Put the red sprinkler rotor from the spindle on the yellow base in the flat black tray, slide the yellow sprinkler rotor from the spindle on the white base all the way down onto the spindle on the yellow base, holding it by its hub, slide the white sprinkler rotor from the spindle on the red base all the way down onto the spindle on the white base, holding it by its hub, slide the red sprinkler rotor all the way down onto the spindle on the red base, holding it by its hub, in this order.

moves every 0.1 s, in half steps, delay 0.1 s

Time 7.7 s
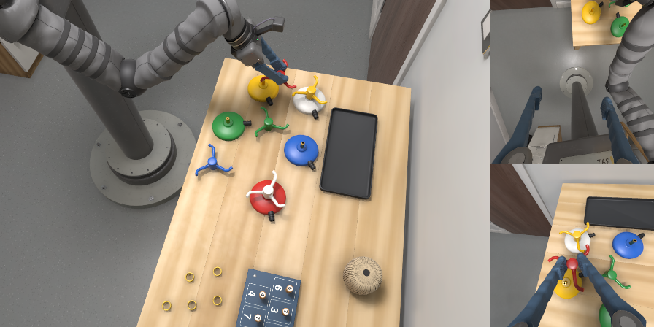C564 R520694407557582503506500400022e420694409 L445640457500600500457500410124e456582540

R606498428499516498500e566442496
R608500427499516498500e565436494
R608504427499516498500e565432490
R608508427499516498500e563426484
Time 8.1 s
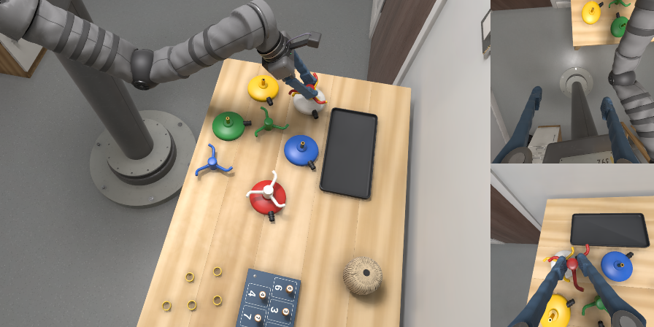C564 R539693395556583499497501400022e432683407 L445640457500600500457500410124e456582540

R606512428498514497500e562418482
R603518427498514497500e564408488
R589530439500512496500e554414487
R573544454e542426488
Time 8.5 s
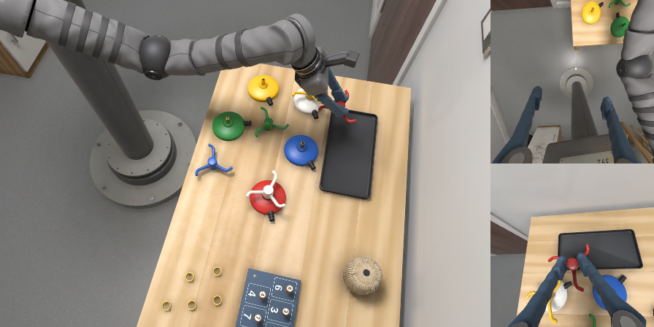C564 R557695382556583494488500401022e443669404 L445640457500600500457500410124e456582540

R543548475499506498500e524454497
R521544489e509480504
R506530498
R500516500499500498500
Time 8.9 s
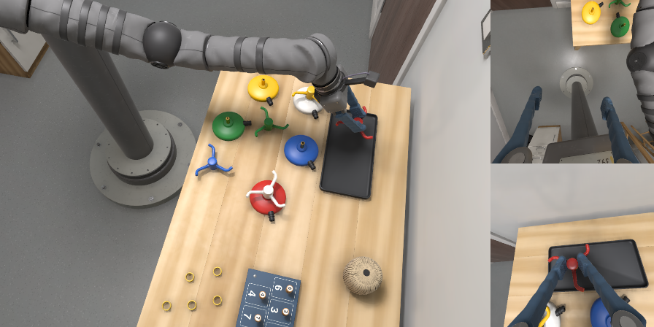C564 R566702376556582492485501401022e449658403 L445640457500600500457500410124e456582540

hold
hold
R501500502
hold
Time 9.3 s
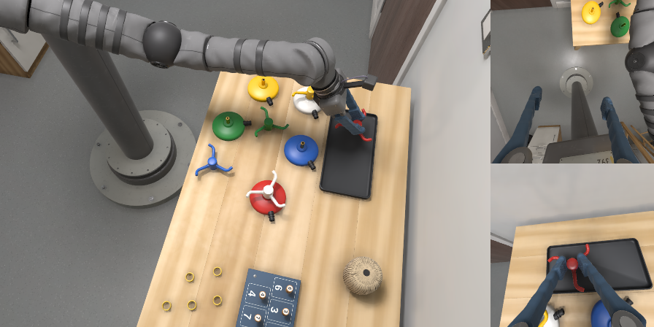C564 R566704376557582491485500401022e449659403 L445640457500600500457500410124e456582540

hold
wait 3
R500518500
R500532500
R500542500
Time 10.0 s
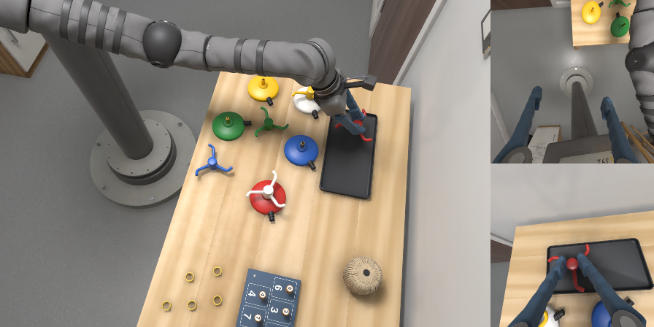C564 R566705376557582491485500401022e449659403 L445640457500600500457500410124e456582540

R500534500
R500526500
R500518500
hold
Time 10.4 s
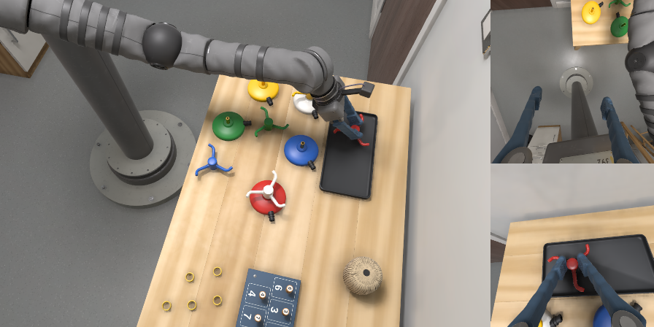C564 R566711376557582491485500401022e448660403 L445640457500600500457500410124e456582540

hold
hold
R498504501500500500516
hold
hold
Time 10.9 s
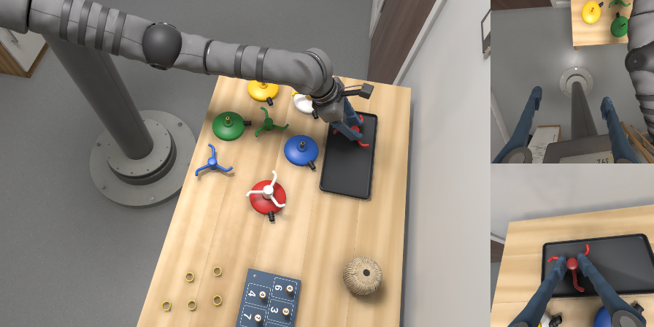C564 R566711376557582491484500401022e448660403 L445640457500600500457500410124e456582540

hold
R502498499
hold
hold
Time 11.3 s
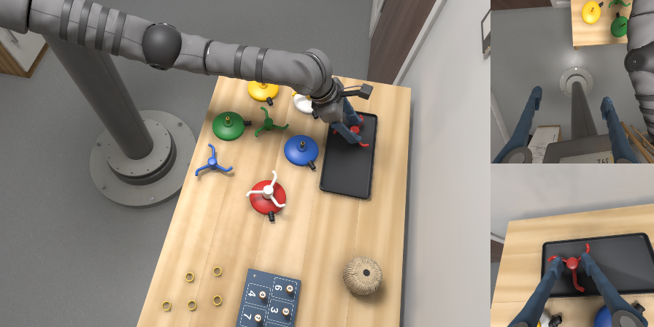C564 R566712376557582491484500401038e448660403 L445640457500600500457500410124e456582540

hold
R500482500
R500464500
R500440500
R496428505
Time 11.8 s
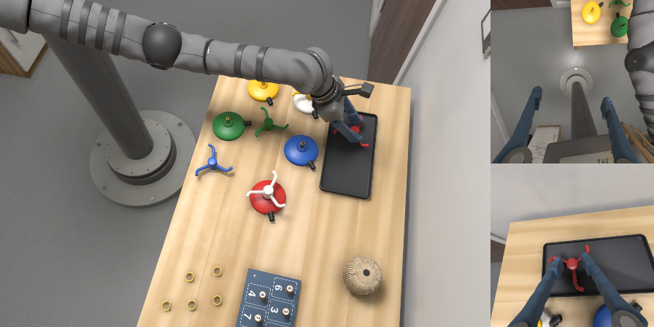C564 R566709376557582491485500401038e448660403 L445640457500600500457500410124e456582540

R479422523500496504500
R458424546499492510500
R435440570500486514500
R423460587502484518500
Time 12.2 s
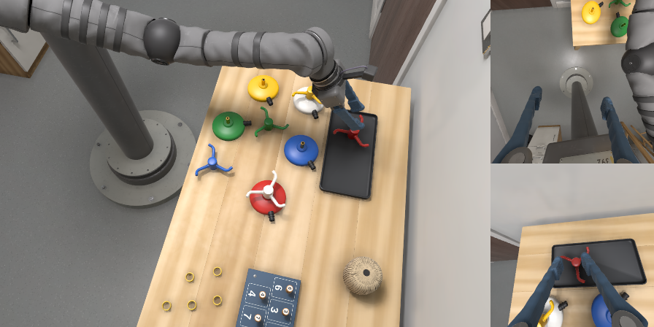C564 R563697379556583492486500401038e448660407 L445640457500600500457500410124e456582540

R414480595502484518500
R412496596502484518500e467548533
R417512593502484518500e465554515
R427524579501486516500e465550505
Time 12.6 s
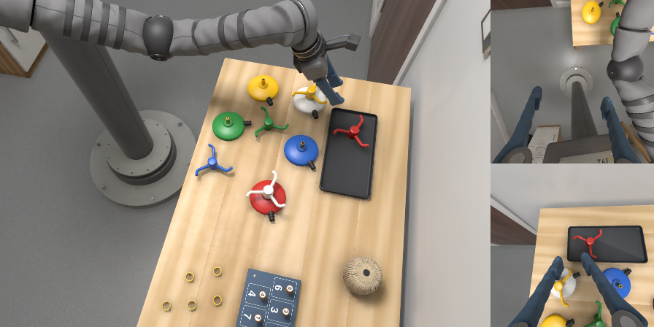C564 R550691394549587497495499400038e443667416 L445640457500600500457500410124e456582540

R450534556
R473536532
R489526512503498505500
R498514504
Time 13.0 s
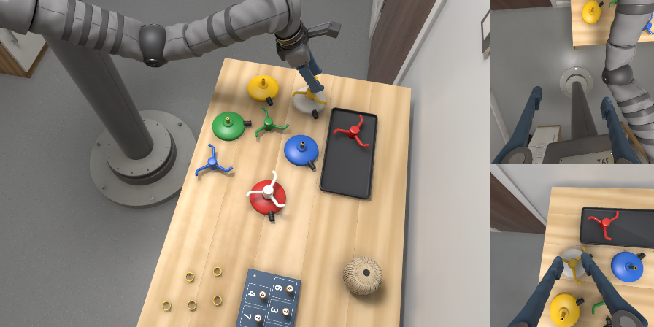C564 R540696405543590500501499400038e438675417 L445640457500600500457500410124e456582540

hold
hold
hold
hold
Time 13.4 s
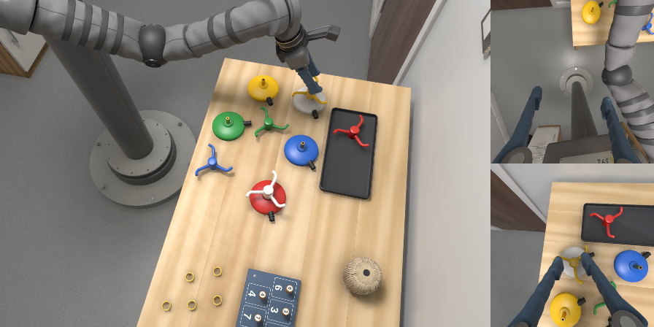C564 R540698405542591501502501400038e438675417 L445640457500600500457500410124e456582540

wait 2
R497522499
R497542499
R497552499
R500544500
R500526500
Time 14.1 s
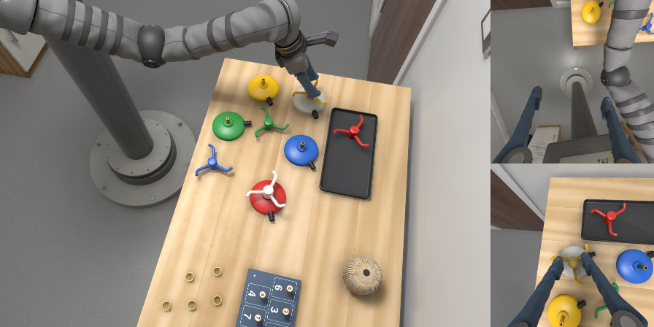C564 R539703405542591501502501400038e436676418 L445640457500600500457500410124e456582540

R500514500
hold
R500500500499500498474
R500500500
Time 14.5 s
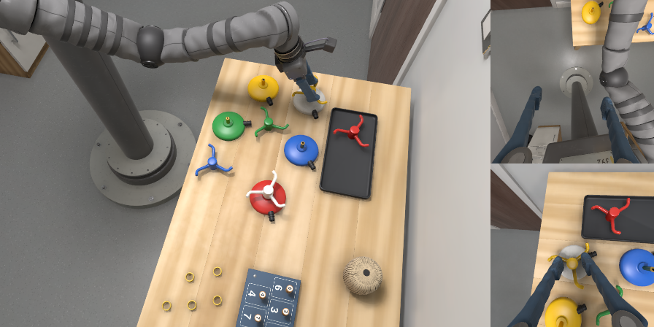C564 R539706405542591501502501400038e435677419 L445640457500600500457500410124e456582540

hold
hold
hold
hold
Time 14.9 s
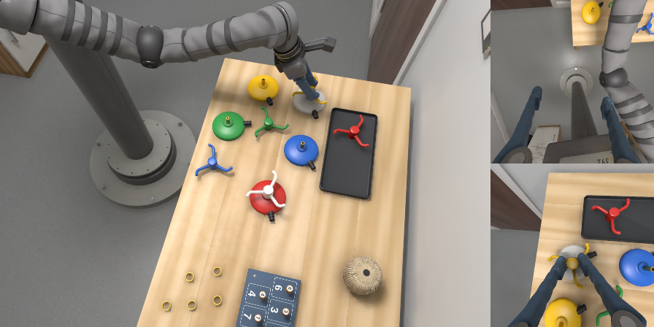C564 R539706405543590501502500400023e435678419 L445640457500600500457500410124e456582540

hold
hold
R500486500e505496490
R500472500
R500454500
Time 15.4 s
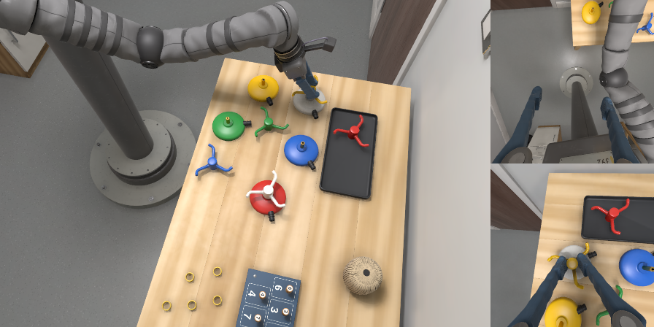C564 R539705405543590501502500400022e435678419 L445640457500600500457500410124e456582540

R496446500
R474438507e505502471
R447438517e490520461
R418452528e471542462
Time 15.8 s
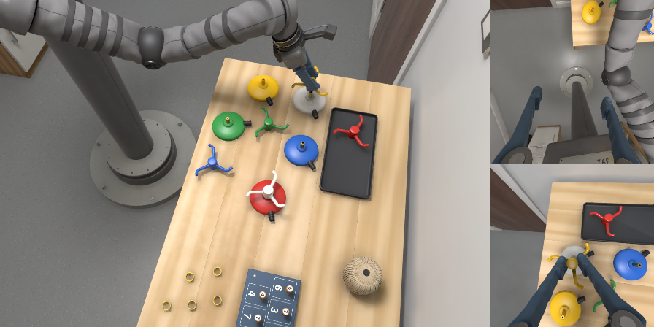C564 R537696405543590500501500400022e437676417 L445640457500600500457500410124e456582540

R400470537e458552472
R390488539e450556473
R388502540e446556471
R399516536
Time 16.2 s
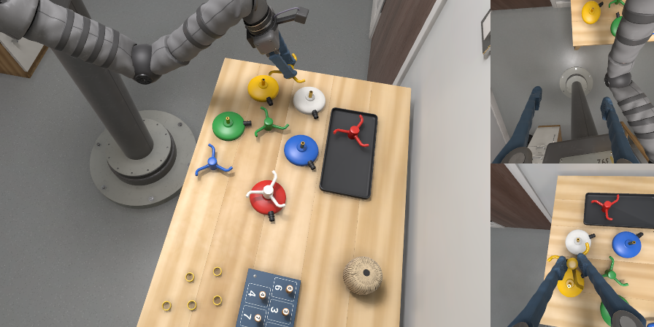C564 R521690411544590500501499400022e430685412 L445640457500600500457500410124e456582540

R418528531
R446534520
R471532511500500504500
R490522504
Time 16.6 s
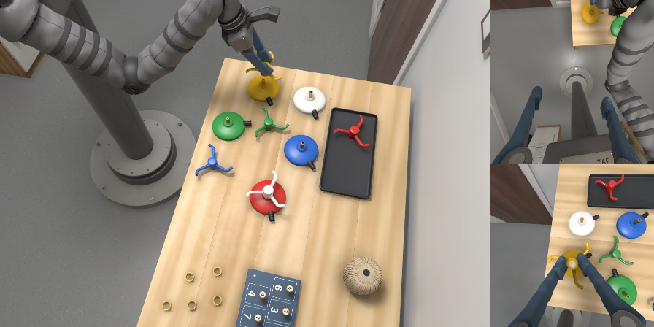C564 R508694416543590501502500400022e420693410 L445640457500600500457500410124e456582540

R497512499
hold
hold
hold
hold
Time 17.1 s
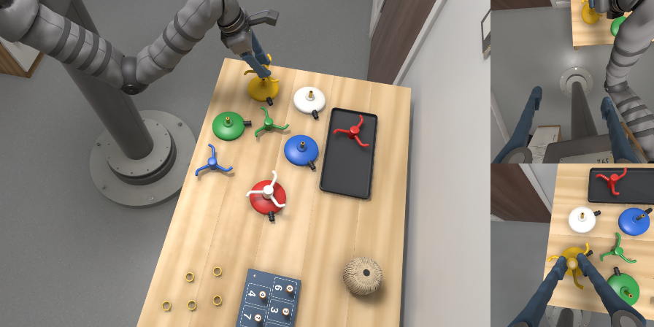C564 R507697416542591501502500400022e419694411 L445640457500600500457500410124e456582540

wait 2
R500512500
R501522502
R499526503
R501522502e484510512
R500520500
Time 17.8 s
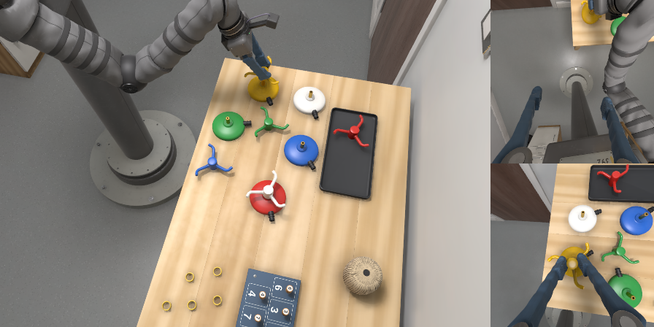C564 R507699416542591501502500400022e417695413 L445640457500600500457500410124e456582540

R499518498
R500512500
hold
hold
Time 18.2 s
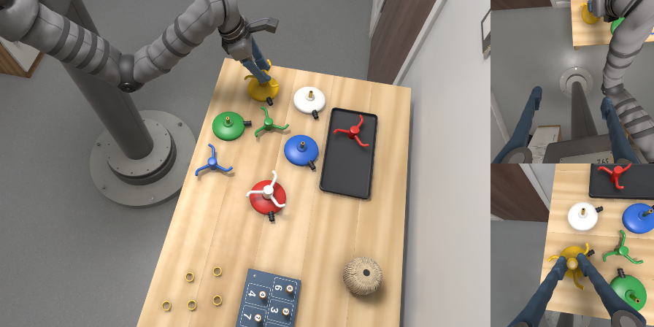C564 R507702416542591501502500400022e415696414 L445640457500600500457500410124e456582540

hold
R500512500
R500522500
R500526500
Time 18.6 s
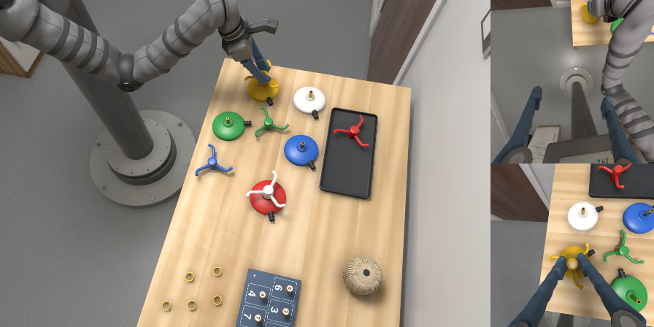C564 R507703416542591501502500400022e415696415 L445640457500600500457500410124e456582540

R500522500
hold
hold
hold
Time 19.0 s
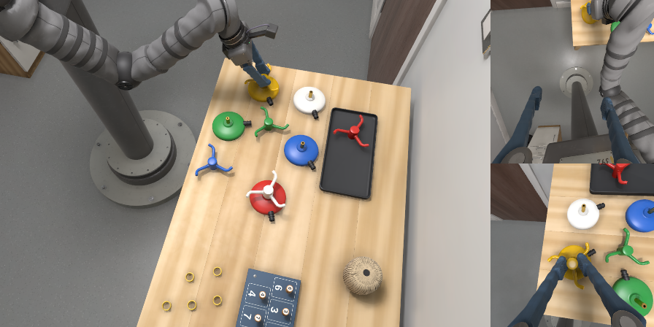C564 R507706416542591501502500400022e413697417 L445640457500600500457500410124e456582540

R500504500500500500516
hold
hold
hold
hold
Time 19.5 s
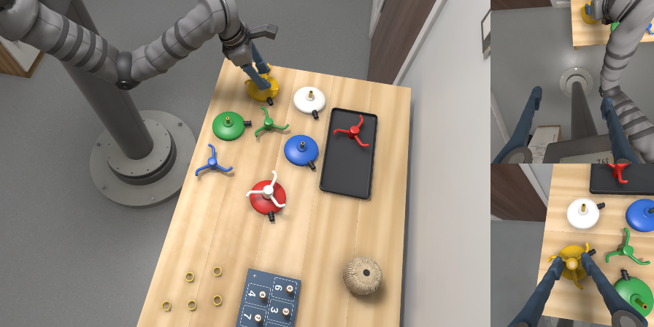C564 R507707416542591501502500400038e413697417 L445640457500600500457500410124e456582540

hold
R500476500e513494483
R500452496e528488466
R500434467e540482439
R500436433e540480418
R502450402e533482406
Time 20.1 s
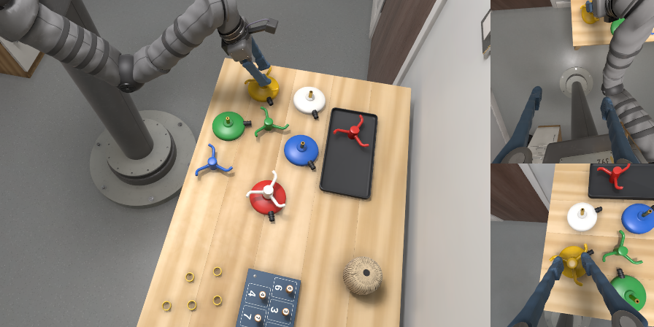C564 R507701415543591501502500400038e416696413 L445640457500600500457500410124e456582540

R502464385e523484405
R502474376e514484413
R501482371e508486419
R502488369e506486427
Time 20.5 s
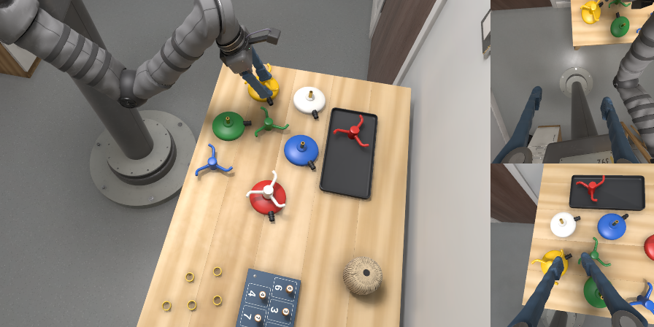C564 R508694397542591501502500400038e420693397 L445640457500600500457500410124e456582540

R502492369e503484434
R502494369e503484441
R502496369e504482447
R503498370e505480452
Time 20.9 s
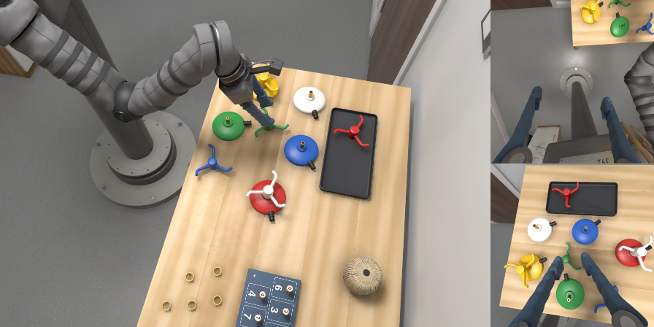C564 R508692375542591501502500400038e421691386 L445640457500600500457500410124e456582540

R501502371e506480454
R501506371e508478457
R501508371e510476460
R502514380e510476467
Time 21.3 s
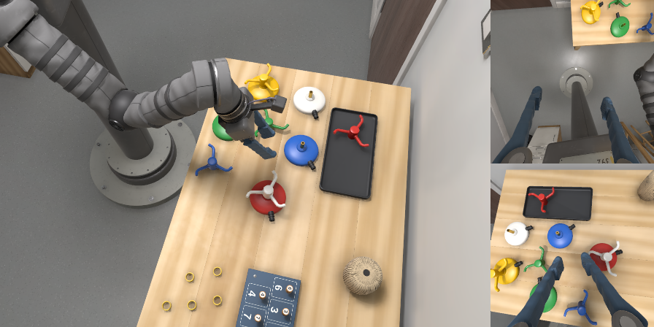C564 R508692353542591501502501400038e423687377 L445640457500600500457500410124e456582540

R502518395e509480473
R500526429
R500530460
R500522486
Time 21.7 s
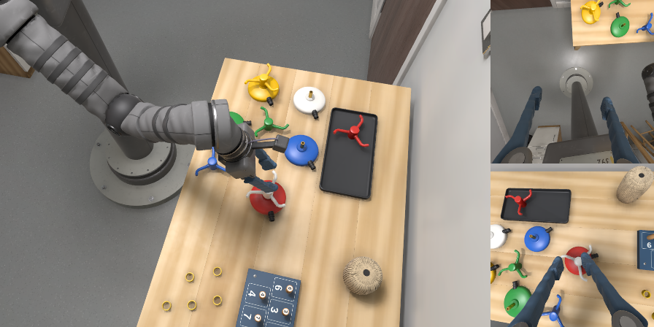C564 R509695335542591502502501400038e424683372 L445640457500600500457500410124e456582540

hold
hold
hold
hold
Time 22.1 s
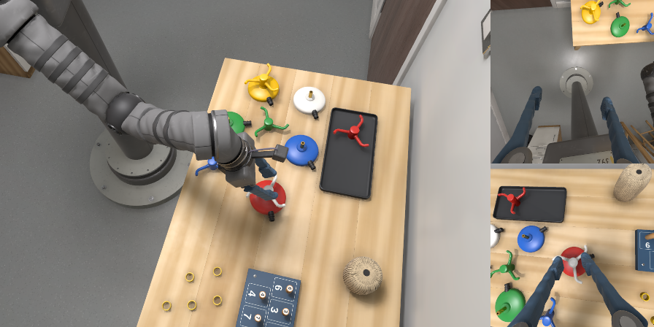C564 R509697333542591501502500400038e424684373 L445640457500600500457500410124e456582540

hold
hold
R501522502
R501544502
R499554503
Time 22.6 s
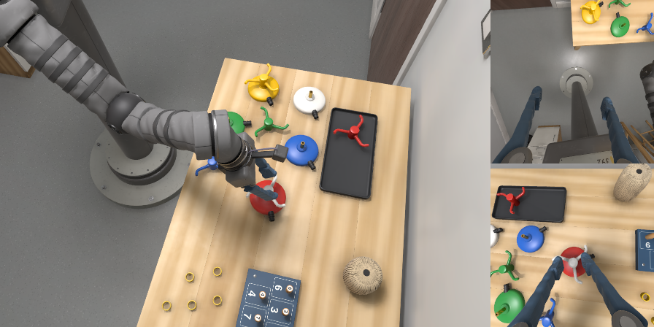C564 R509699333542591501502500400038e424684374 L445640457500600500457500410124e456582540

R500544500
R500526500
R500512500
hold
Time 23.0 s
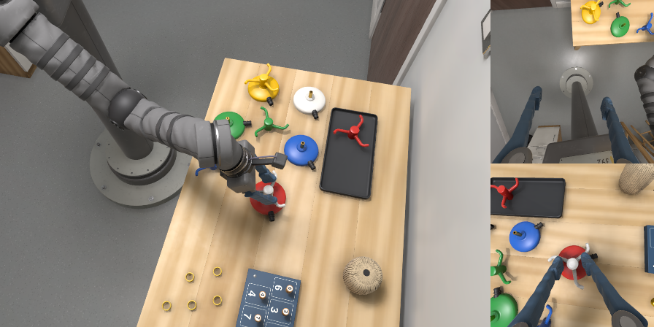C564 R509706333542591501502500400038e424686378 L445640457500600500457500410124e456582540

R500502500500500500474
R500500500
hold
hold
hold
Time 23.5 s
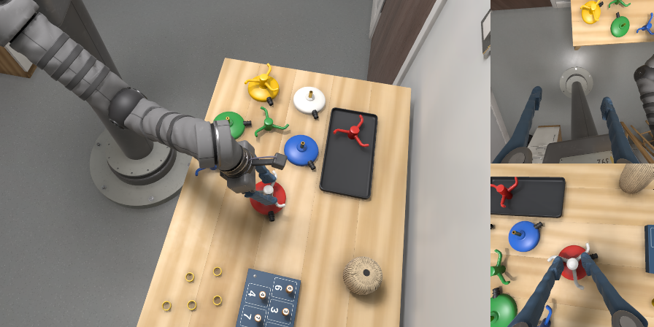C564 R509706333542591501502500400037e424687379 L445640457500600500457500410124e456582540

hold
hold
hold
R500488500
R500472500e499494484
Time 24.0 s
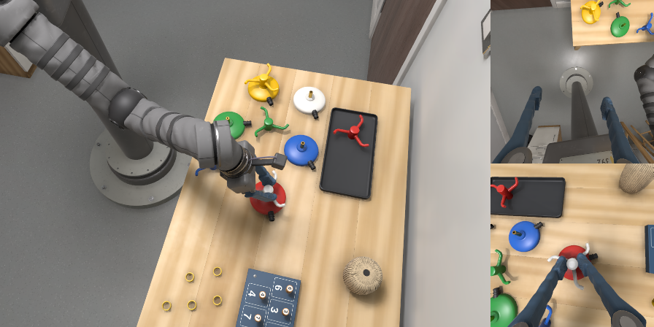C564 R509706333542591501502500400022e424686379 L445640457500600500457500410124e456582540

R500454500e502488473
R503444505e505484471
R514442534e513482487
R530446569e523484509
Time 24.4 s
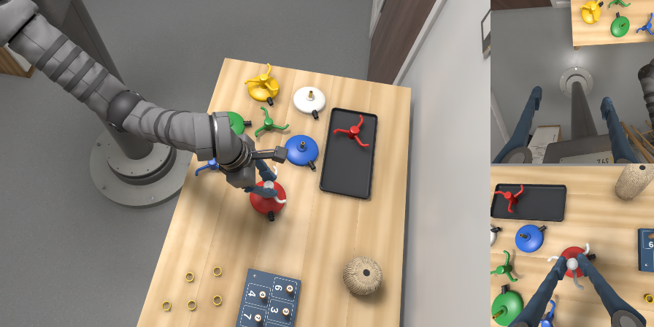C564 R509699333542591500501500400022e424685375 L445640457500600500457500410124e456582540

R544456602e527488535
R551468617e532490553
R553482625e533492567
R554488627e531492575
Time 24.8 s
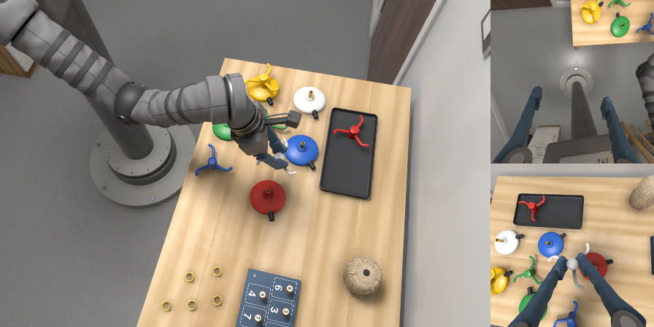C564 R517692352542591501501500400022e429682382 L445640457500600500457500410124e456582540

R554492627e530490581
R554496627e529486583
R554498627e526484585
R554500629e524482587
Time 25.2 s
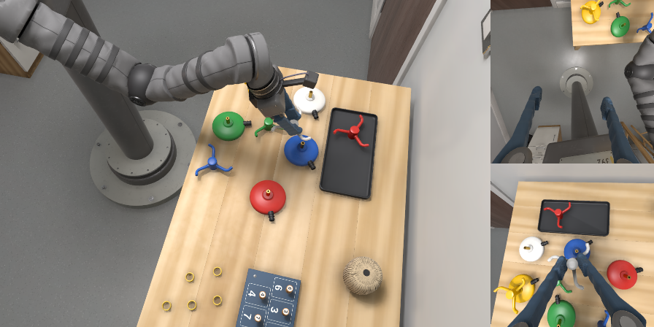C564 R525691371542591501501500400022e433681392 L445640457500600500457500410124e456582540

R554504629e523478588
R553506625e519476585
R549514618e514476581
R543518605e509478570
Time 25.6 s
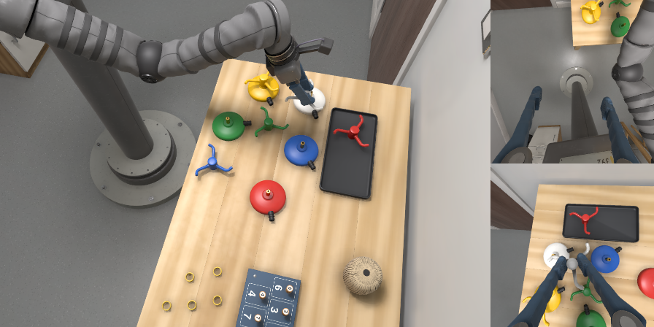C564 R534692393542591501502500400022e437677407 L445640457500600500457500410124e456582540

R531526575
R518528543
R508522516
hold
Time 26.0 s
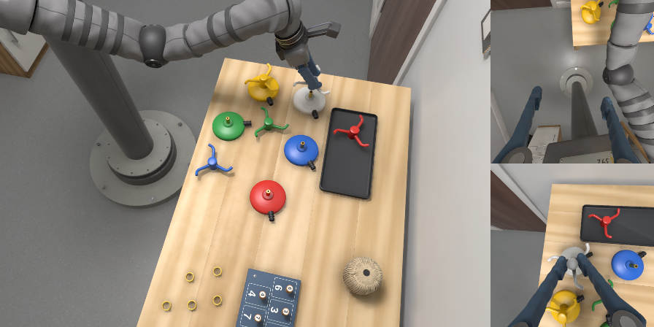C564 R539696405542591501501500400022e439674416 L445640457500600500457500410124e456582540

hold
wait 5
R498510501
R498520501
R498526501
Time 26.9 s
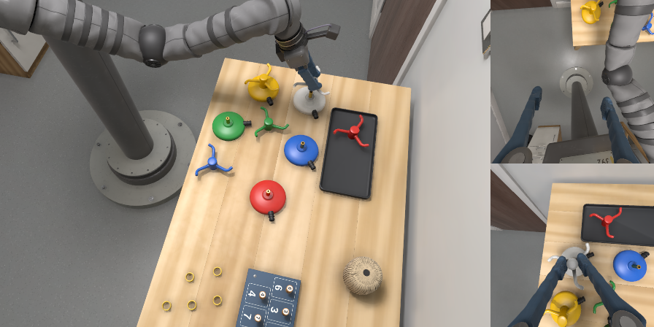C564 R540697405542591501502500400022e438675417 L445640457500600500457500410124e456582540

R500524500
R500520500
R500518500
hold
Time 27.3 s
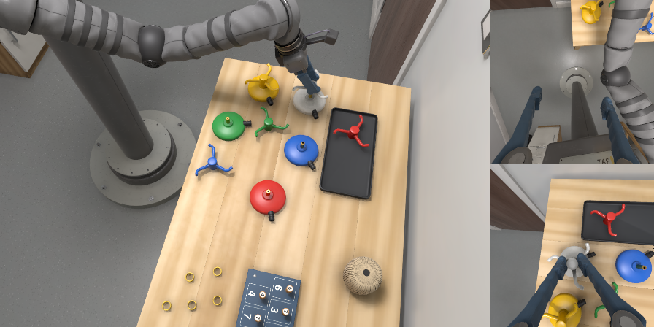C564 R539701405542591501502500400022e437676418 L445640457500600500457500410124e456582540

hold
hold
R498494501
R500478500
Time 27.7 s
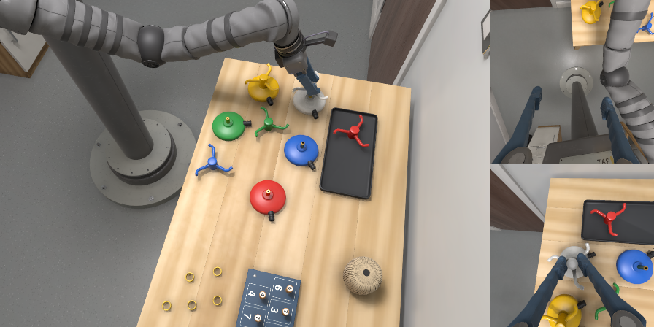C564 R539702405543590501502500400022e436677419 L445640457500600500457500410124e456582540

R500462500e511490488
R501460497
hold
R500490500
